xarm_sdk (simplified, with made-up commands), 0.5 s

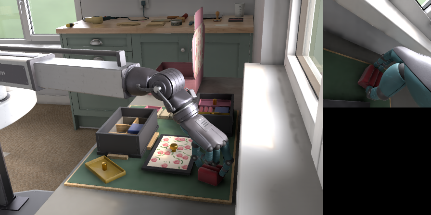R 900 -299 48, 1 0 -100, 92 -40 1, 52, tips 15 14 122, 24 81 123, 7 80 123, -9 31 79, -18 32 70. Base. Camera 939 -1020 502, -20 90 -38, 98 20 -4
arm.set_servo_cartesian([899.5, -299.3, 48.1, 179.7, -0.4, 66.7])
arm.set_gripper_position(472)
arm.move_thumb(15.0, 13.7, 122.3)
arm.move_index(24.0, 80.8, 123.1)
arm.move_middle(6.6, 80.1, 123.0)
arm.move_ring(-8.8, 31.2, 78.7)
arm.move_little(-17.8, 32.0, 70.2)
base.move(0.0, 0.0, 0.0)

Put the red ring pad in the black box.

arm.set_servo_cartesian([899.6, -299.2, 48.3, 179.7, -0.4, 66.7])
arm.set_gripper_position(310)
arm.move_thumb(15.9, 29.0, 119.3)
arm.move_index(23.0, 71.9, 122.6)
arm.move_middle(6.3, 70.1, 121.1)
arm.move_ring(-8.8, 30.2, 74.7)
arm.move_little(-17.3, 31.5, 67.2)
